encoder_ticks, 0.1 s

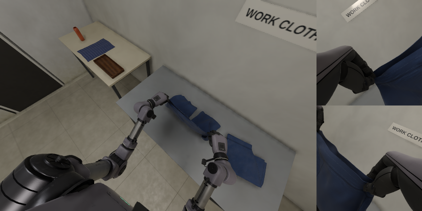R joints -10 -4 120 31 -44 -35, 498 -169 266, 55 23 -81, 74 31 59, 0, tips 14 39 125, 21 51 126, 5 50 126, -11 47 122, -28 48 110. L joints 2 -3 108 30 -43 -33, 571 173 266, 55 -22 -81, -75 30 -59, 0, tips 14 -42 123, 21 -51 126, 5 -43 123, -11 -47 122, -28 -48 109. Torso joints 642. Base. Head 31 63. Camera 214 33 935, 39 23 -89, 52 -85 0
1930,2004,3412,2405,1551,1650,0,14,39,125,21,51,126,5,50,126,-11,47,122,-28,48,110,2065,2012,3274,2389,1564,1674,0,14,-42,123,21,-51,126,5,-43,123,-11,-47,122,-28,-48,109,642,0,0,2048,2404,2766

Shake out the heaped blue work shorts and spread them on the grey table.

1944,2009,3400,2405,1551,1655,0,21,79,103,19,26,113,5,38,119,-11,47,122,-29,49,110,2080,2011,3258,2387,1566,1673,0,20,-74,105,19,-26,113,5,-36,119,-10,-47,122,-29,-48,109,642,-6,1,2048,2404,2766
